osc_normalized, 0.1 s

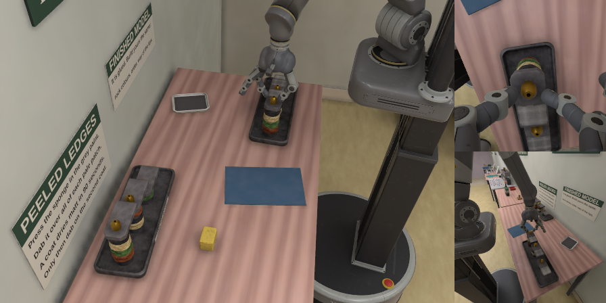R 394 94 182, 0 0 -100, 99 -10 0, 31, tips 0 -29 175, 30 98 175, 0 25 177, -30 101 174. Base. Camera 183 1253 1027, 22 -69 -69, -95 -32 2

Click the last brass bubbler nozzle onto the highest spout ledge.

[0.004, -0.001, 0.133, 0.000, 0.000, 0.000, -0.02, 0.000, -0.049, 0.001, 0.000, 0.014, -0.015, 0.000, 0.051, 0.000, 0.000, 0.016, -0.015, 0.000, 0.000, 0.000]
